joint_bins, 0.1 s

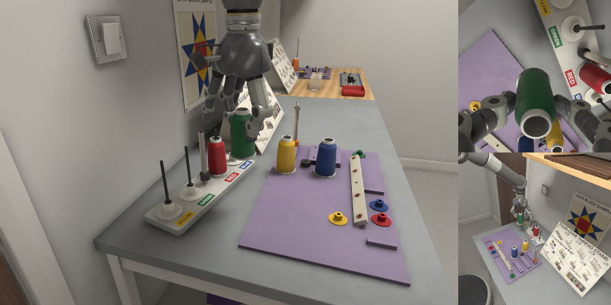R joints 3 38 5 88 -22 62 26, 679 -1 205, 3 -2 -100, 78 -62 4, 39, tips 0 -32 176, 30 98 175, 0 30 177, -30 98 175. Torso joints 833. Base. Camera 511 503 404, 33 -83 -44, -94 -35 -4

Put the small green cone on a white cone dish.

126 138 127 105 124 144 121 40 128 128 128 128 126 128 128 128 128 128 128 128 128 128 128 128
